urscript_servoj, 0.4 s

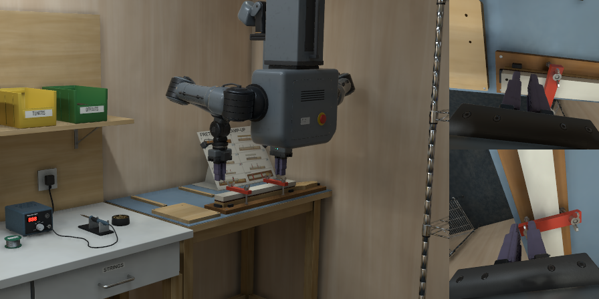R joints 109 70 -128 129 -70 -7 -119, 334 -339 1027, 0 1 -100, 100 -9 0, 16. L joints 96 -2 -111 88 -69 7 -5, 430 -57 1027, -1 0 -100, -7 -100 0, 16. Torso joints 782. Base. Camera -1492 1838 1588, 70 -70 -16, -71 -71 1
servoj([1.9045, 1.2251, -2.2362, 2.2576, -1.2215, -0.1260, -2.0787]) # right
rq_move(212) # right
servoj([1.6737, -0.0275, -1.9306, 1.5330, -1.2123, 0.1225, -0.0814]) # left
rq_move(212) # left
set_torso([0.782])
set_base([0.000, 0.000, 0.0000])

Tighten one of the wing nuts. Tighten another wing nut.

servoj([1.9182, 1.2934, -2.2238, 2.2360, -1.2567, -0.1201, -2.3241]) # right
servoj([1.6628, -0.2100, -1.9208, 1.3339, -1.2274, 0.1753, -0.1114]) # left
set_torso([0.778])
set_base([0.000, 0.000, 0.0003])
